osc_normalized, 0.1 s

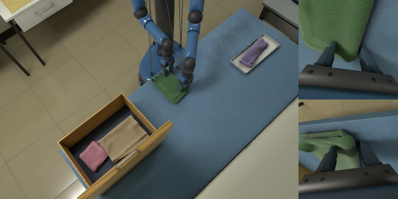R 492 -39 847, 39 -4 -92, -55 79 -27, 60. L 629 61 844, 25 -15 -96, -55 79 -27, 60. Base. Camera 1457 -133 2425, -44 -3 -90, 7 99 -7

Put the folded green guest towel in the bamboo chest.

[0.000, 0.000, 0.000, 0.000, 0.000, 0.000, -0.27, 0.000, 0.000, 0.000, 0.000, 0.000, 0.000, -0.28, 0.000, 0.000, 0.000]
